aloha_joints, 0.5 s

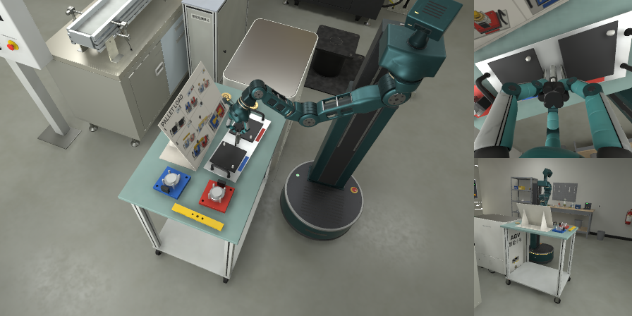R joints 79 51 74 14 -87 163, 218 -573 969, 0 1 -100, -54 84 1, 17, tips 0 -17 151, 14 8 150, -14 8 150. Torso joints 636. Base. Camera 1126 -386 2128, -54 -11 -83, -27 96 5
[1.379, 0.889, 1.285, 0.237, -1.521, 2.838, 0.11, 0.000, -0.017, 0.151, 0.014, 0.008, 0.150, -0.014, 0.008, 0.150, 0.636, 0.000, 0.000, 0.000]

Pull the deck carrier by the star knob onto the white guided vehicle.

[1.392, 0.942, 1.407, 0.292, -1.687, 2.819, 0.01, 0.000, 0.005, 0.139, -0.010, -0.006, 0.133, 0.011, -0.006, 0.133, 0.636, 0.000, 0.000, 0.001]
